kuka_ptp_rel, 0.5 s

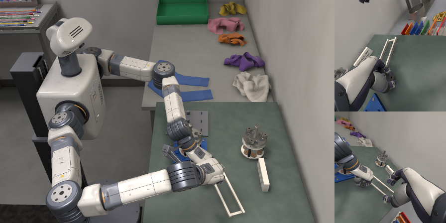R joints 104 76 -93 88 124 -62 -23, 559 -374 183, 0 31 -95, 82 54 18, 38, tips 14 20 125, 24 73 125, 6 73 125, -10 40 66, -22 39 60. L joints 86 -12 -94 69 56 -64 60, 547 -243 16, 0 0 -100, -87 50 0, 6, tips 15 -31 124, 15 -61 125, 6 -44 69, -10 -40 61, -21 -40 55. Torso joints 621. Camera 495 -1081 1069, -6 76 -65, 100 4 -4

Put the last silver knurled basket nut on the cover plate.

R: PTP_REL {A1 0.04, A2 0.09, A3 0.02, A4 0.14, A5 -0.04, A6 0.01, A7 0.06}
L: PTP_REL {A1 2.64, A2 0.01, A3 2.30, A4 1.31, A5 1.11, A6 -4.22, A7 2.07}
L: GRIP(0.0)
L: SET_middle({middle_x 0.2, middle_y -1.3, middle_z -4.5})
L: SET_ring({ring_x 0.1, ring_y -1.0, ring_z -3.1})
L: SET_little({little_x -0.8, little_y -0.9, little_z -2.2})
